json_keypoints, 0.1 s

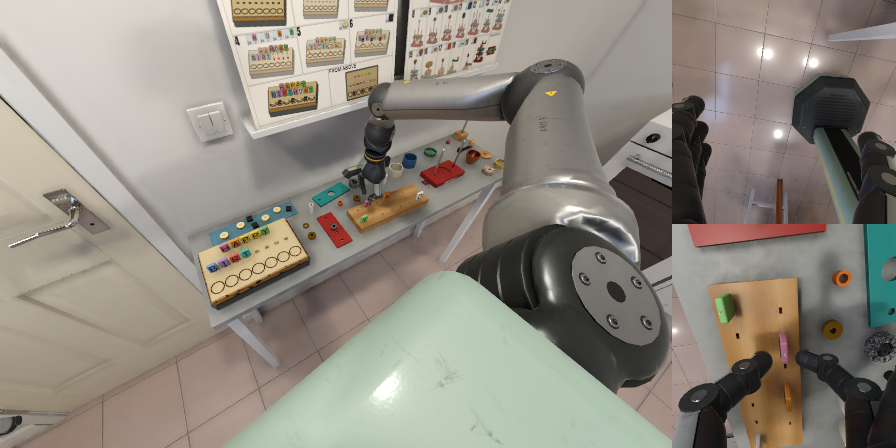R 520 -487 97, 6 -1 -100, 99 -15 6, 19, tips 0 -19 145, 23 101 131, 0 18 146, -23 101 131. L 368 364 261, 0 0 -100, 0 -100 0, 126, tips 0 76 145, 23 -74 147, 0 -74 147, -23 -74 147. Base. Head -37 51. Camera 114 -48 660, 50 -38 -77, -61 -80 0
{"right": {"points": [512.5, -486.7, 216.5, 500.3, -484.5, 95.5, 539.1, -490.5, 97.9], "thumb": [0.0, -19.4, 145.1], "index": [23.0, 101.0, 130.7], "middle": [0.0, 17.7, 146.2], "ring": [-23.0, 100.7, 130.9]}, "left": {"points": [367.9, 363.8, 380.9, 367.7, 290.7, 260.9, 367.6, 436.8, 260.8], "thumb": [0.0, 75.7, 144.9], "index": [23.0, -74.1, 146.5], "middle": [0.0, -74.1, 146.5], "ring": [-23.0, -74.1, 146.5]}, "base": [0.0, 0.0, 0.000], "head": [-0.651, 0.883]}

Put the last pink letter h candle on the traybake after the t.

{"right": {"points": [511.5, -497.5, 208.3, 499.1, -496.1, 87.3, 538.3, -502.2, 89.7], "thumb": [0.0, -19.3, 145.2], "index": [23.0, 102.5, 129.2], "middle": [0.0, 18.4, 146.1], "ring": [-23.0, 104.0, 127.7]}, "left": {"points": [368.2, 364.1, 381.1, 368.1, 290.9, 261.1, 368.1, 437.0, 261.0]}, "base": [-0.1, 0.0, 0.000]}
